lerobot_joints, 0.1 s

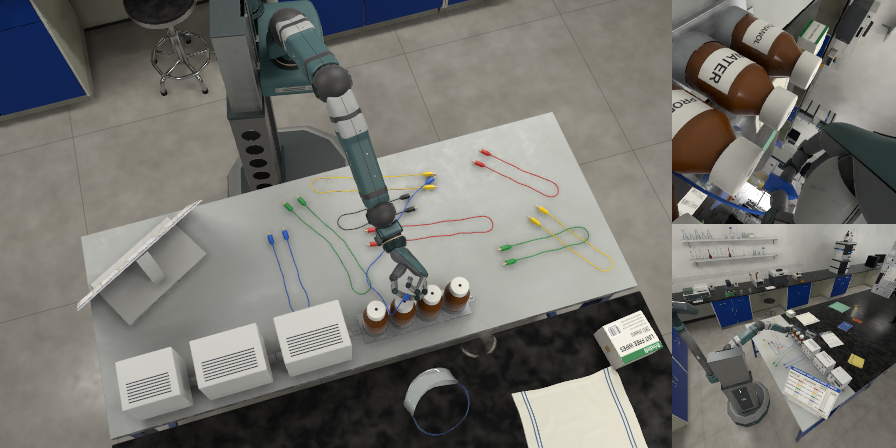R joints 70 62 68 -25 -81, 311 -793 192, -31 -90 -30, 95 -31 -4, 2, tips 19 34 106, 20 57 108, 7 45 62. Torso joints 661. Base. Camera 134 -1345 1943, 1 41 -91, 100 -8 -3
{"j1.pos": 70.3, "j2.pos": 61.5, "j3.pos": 68.4, "j4.pos": -24.5, "j5.pos": -81.0, "grip.pos": 2, "thumb_x.pos": 19.0, "thumb_y.pos": 34.3, "thumb_z.pos": 105.8, "index_x.pos": 19.5, "index_y.pos": 57.5, "index_z.pos": 107.9, "middle_x.pos": 6.6, "middle_y.pos": 45.5, "middle_z.pos": 61.6, "t1.pos": 661.3, "forward.pos": 0.0, "left.pos": 0.0, "turn_left.pos": 0.0}

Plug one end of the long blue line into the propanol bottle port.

{"j1.pos": 70.3, "j2.pos": 61.8, "j3.pos": 68.4, "j4.pos": -25.0, "j5.pos": -79.9, "grip.pos": 0, "thumb_x.pos": 19.9, "thumb_y.pos": 42.8, "thumb_z.pos": 101.6, "index_x.pos": 20.5, "index_y.pos": 49.1, "index_z.pos": 103.4, "middle_x.pos": 6.6, "middle_y.pos": 45.5, "middle_z.pos": 62.6, "t1.pos": 661.4, "forward.pos": 0.0, "left.pos": 0.0, "turn_left.pos": 0.0}
